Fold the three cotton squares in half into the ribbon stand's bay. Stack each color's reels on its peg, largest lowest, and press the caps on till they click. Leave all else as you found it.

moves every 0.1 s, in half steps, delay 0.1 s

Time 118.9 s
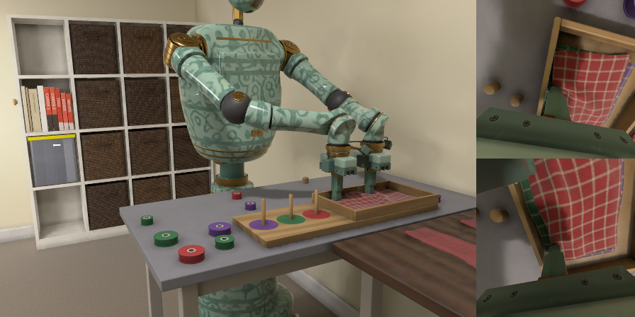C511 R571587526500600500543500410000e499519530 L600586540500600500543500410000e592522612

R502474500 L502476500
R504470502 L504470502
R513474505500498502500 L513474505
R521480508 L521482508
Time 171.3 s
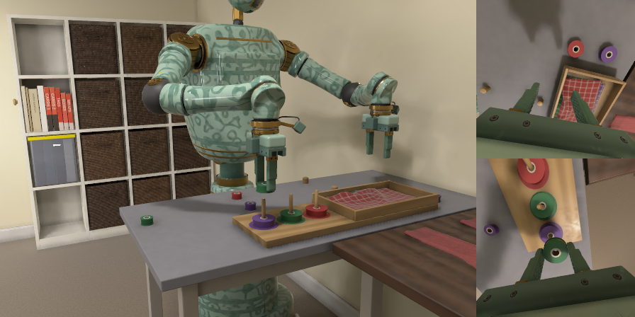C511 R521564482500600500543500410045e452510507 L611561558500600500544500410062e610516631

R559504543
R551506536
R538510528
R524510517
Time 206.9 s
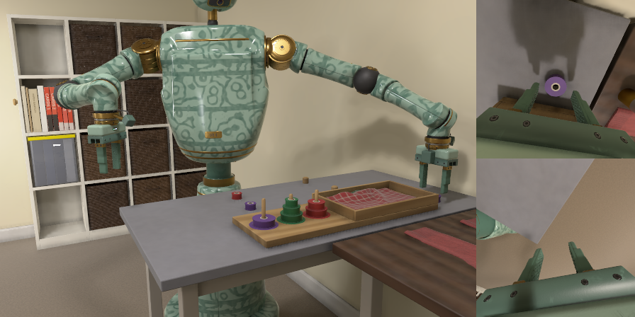C511 R411560516500600500472500404050e363508570 L646586537499600500544500410063e610502594

L500528502
L500520502
L500514500
L500506500
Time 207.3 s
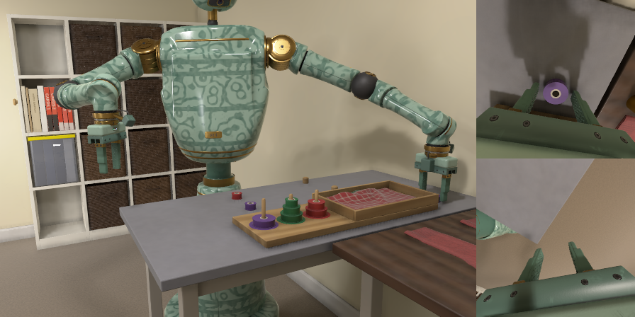C511 R411560516500600500472500404050e363508570 L647591537500600500544500410063e608507591

L498502500
hold
hold
L500498502500500500494
hold
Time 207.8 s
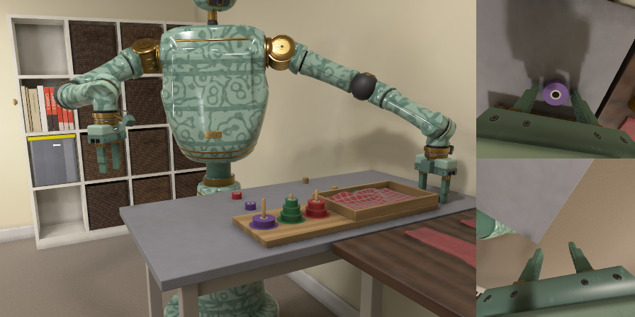C511 R411560516500600500472500404050e363508570 L647592537500600500544500410063e608507591

hold
L500500500500500500494
hold
L498500500500500500494
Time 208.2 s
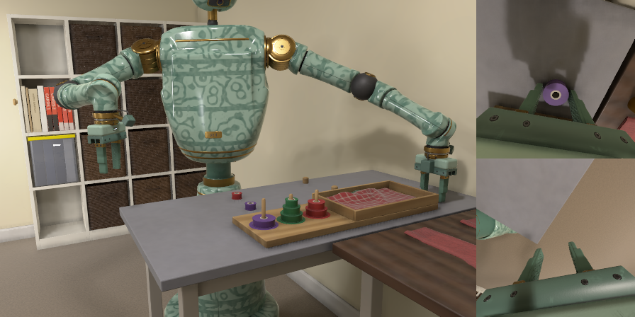C511 R411560516500600500472500404050e363508570 L647592537500600500544500410051e608507591

hold
L500498500500500500494
hold
hold
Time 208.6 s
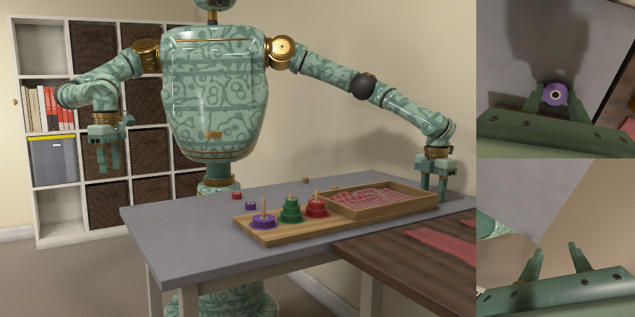C511 R411560516500600500472500404050e363508570 L647592537500600500544500410045e608507591

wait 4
L500492502
L500482502
L500470500
L500458498
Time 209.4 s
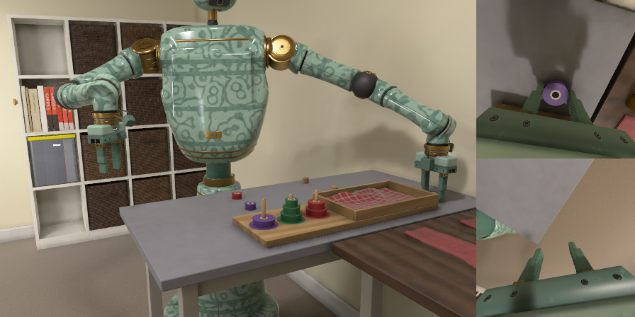C511 R411560516500600500472500404050e363508570 L647589538500600500544500410045e609506592

L496452496
L489448495
L483446492
L477444491
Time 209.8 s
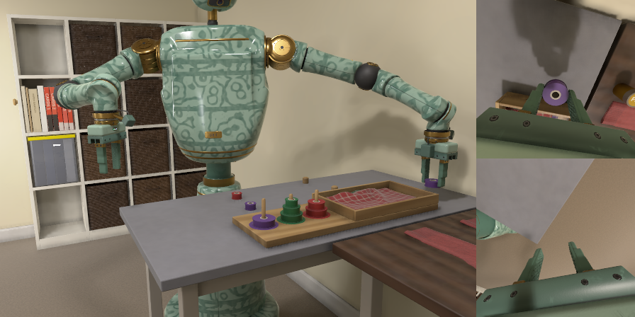C511 R411560516500600500472500404050e363508570 L644577536500600500544500410045e613496597

L470442487500502500500
L466446486
L455460481500504502500
L445474476498506502500
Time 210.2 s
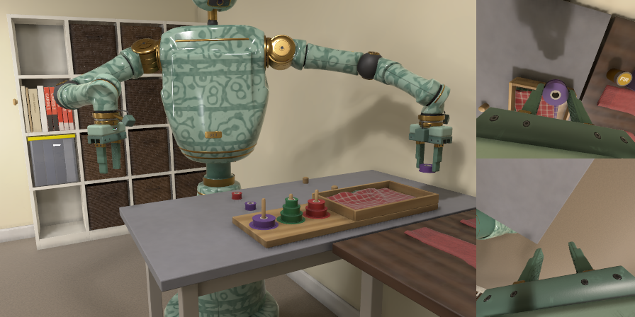C511 R411560516500600500472500404050e363508570 L636566533500600500542500409045e615489599

L434486472498508500500
L424494469500508500500
L422498467500510500500
L422500467500510500500
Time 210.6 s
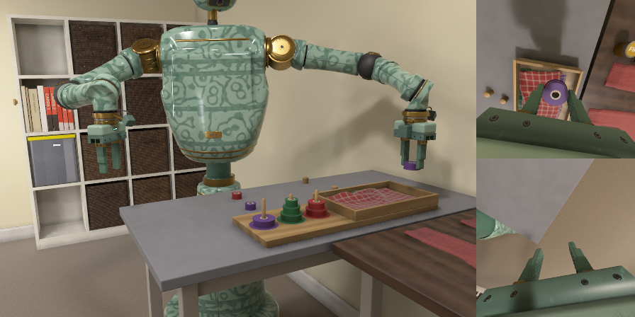C511 R411560516500600500472500404050e363508570 L622564527500600500537500407045e614490598

L422500467500510502500
L422498467500510502500
L422498467500510500500
L422500467500510500500
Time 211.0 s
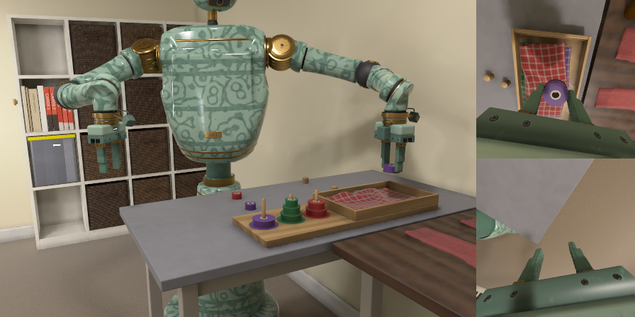C511 R411560516500600500472500404050e363508570 L603564519500600500529500404045e610499590

L420500467500508500500
L420498467500510500500
L422498467498510502500
L422500467498510502500
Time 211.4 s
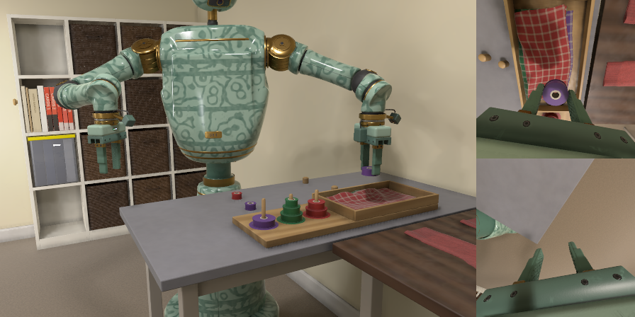C511 R411560516500600500472500404050e363508570 L587564512500600500522500402045e606505584

L420500469500510500500
L420500469500510500500
L422500467500510500500
L422500467500510500500
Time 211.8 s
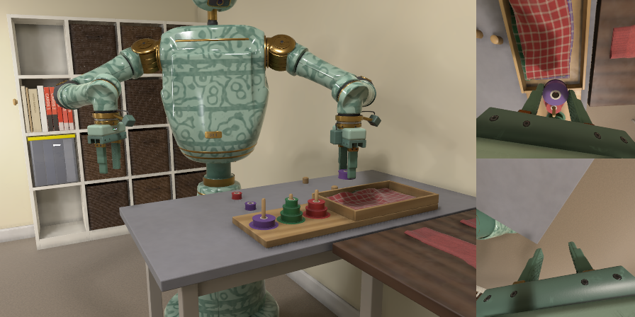C511 R411560516500600500472500404050e363508570 L569564505500600500514500401045e598510574

L420498467500510500500
L420498467500510502500
L422500469500510502500
L420500469498510500500
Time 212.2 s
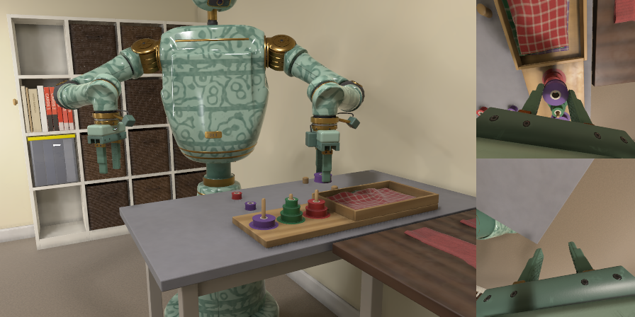C511 R411560516500600500472500404050e363508570 L552564497500600501507501400045e587513562

L420498467498510500500e437512459
L420498467500508500500
L420500469500510500500
L422500469498510500500
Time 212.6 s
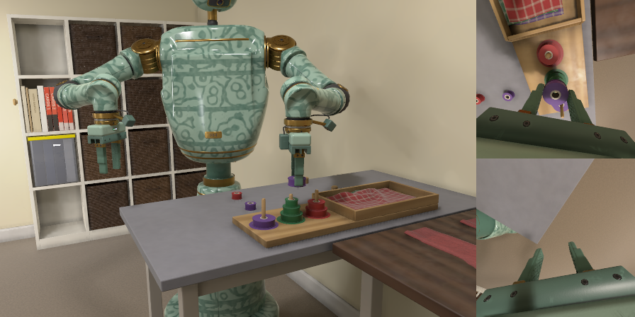C511 R411560516500600500472500404050e363509570 L534564490500600501499501400045e573515553

L428502472498508502500
L435504475500508500500
L445508478
L460512485
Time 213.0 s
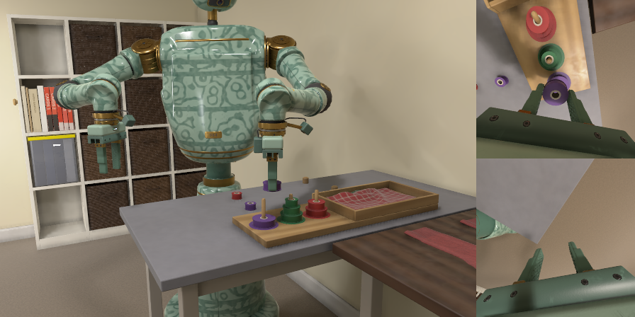C511 R411560516500600500472500404050e363508570 L518564483500600501493501400045e558514545

L475512491
L485508496
hold
L498500500
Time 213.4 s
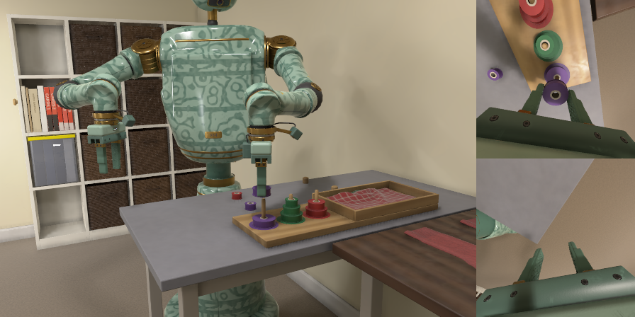C511 R411560516500600500472500404050e363509570 L513567481500600500493500400045e551514543

hold
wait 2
L504502500
L506504497
L506506497
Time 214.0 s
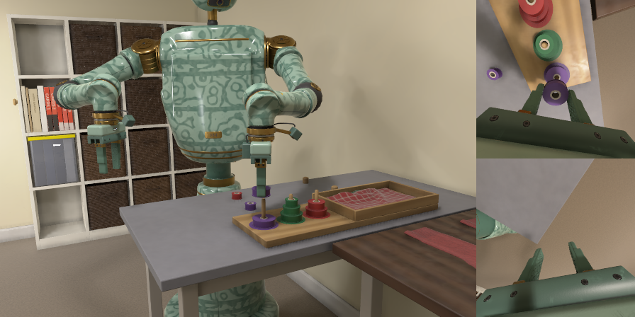C511 R411560516500600500472500404050e363509570 L513567481500600500493500400045e550514543

L504508498
L502510500
L500510502
L500510502
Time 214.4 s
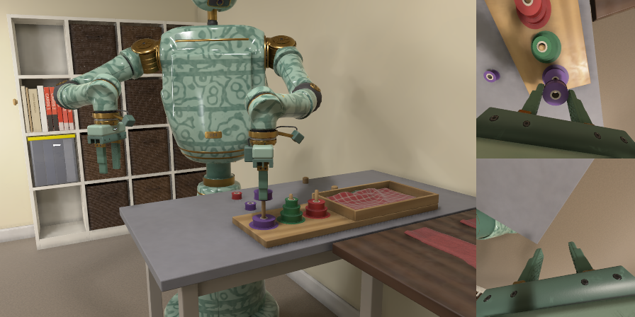C511 R411560516500600500472500404050e363509570 L514569480500600500493500400045e550514544

L500510500
L500510500
L500510502
L500510502
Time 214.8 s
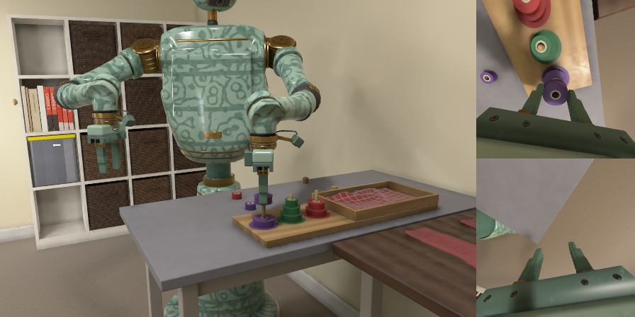C511 R411560516500600500472500404050e363509570 L514572480500600500493500400045e549515544

L500510500
L500510500
L500510502
L500510502
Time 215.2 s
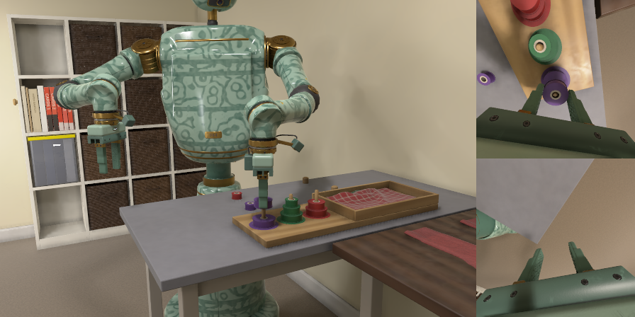C511 R411560516500600500472500404050e363509570 L514574480500600500493500400045e549516544

L500510502
L500510502
L500510500
L500510500
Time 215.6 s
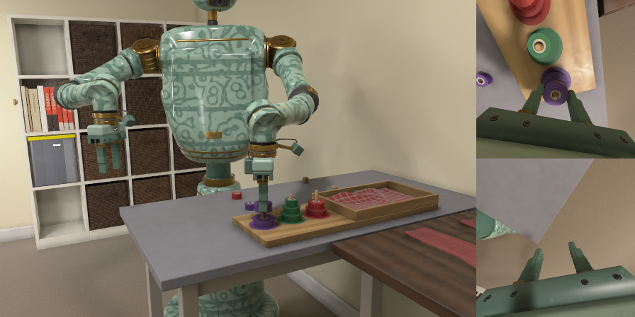C511 R411560516500600500472500404050e363509570 L514577480500600500493500400045e548516545

L500510502500502502500
L500510502
L500508500500500500500
L498510500
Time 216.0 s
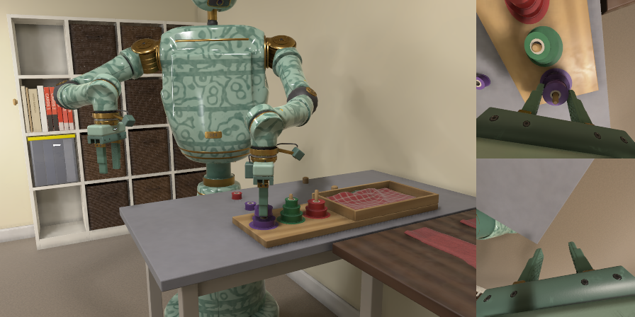C511 R411560516500600500472500404050e363509570 L514579480499600500492500400045e547517545

L500510502
L500510502
L500510500
L500498502
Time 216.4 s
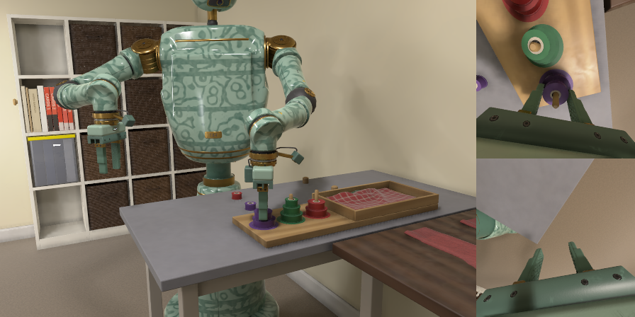C511 R411560516500600500472500404050e363508570 L514581480500600500492500400045e546517545

hold
L500500500
hold
hold
